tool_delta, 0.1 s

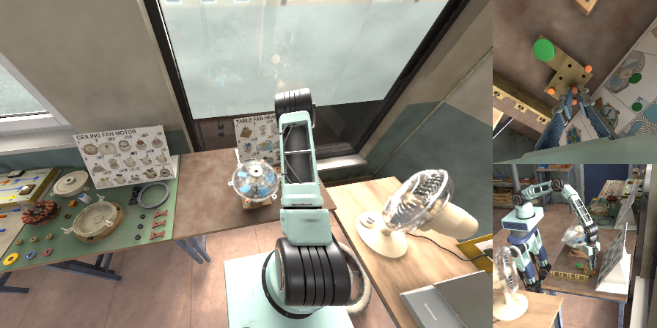R 226 739 642, 0 100 0, -89 0 45, 14. Base. Camera 788, 0 75 66, 100 0 0

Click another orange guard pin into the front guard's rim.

R506499473500500504486 B500500500
